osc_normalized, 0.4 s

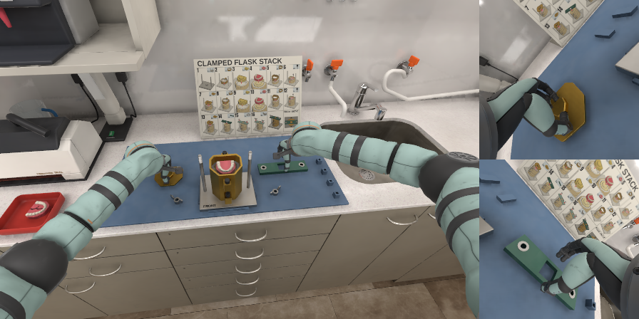R 605 -282 41, 0 0 -100, 100 -9 0, 55, tips 13 6 105, 18 73 105, 4 73 105. L 641 107 15, 1 0 -100, -100 10 -1, 13, tips 14 -21 90, 15 -57 92, 5 -37 56. Camera 99 -18 582, 70 -15 -69, -20 -98 1

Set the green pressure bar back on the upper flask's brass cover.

[-0.008, 0.001, -0.117, 0.001, 0.003, -0.014, -0.38, 0.000, 0.000, 0.000, 0.000, 0.000, 0.000, 0.000, 0.000, 0.000, -0.008, -0.012, 0.210, 0.000, 0.000, 0.000, 1.00, 0.000, 0.000, 0.000, 0.000, 0.000, 0.000, 0.000, 0.000, -0.009]
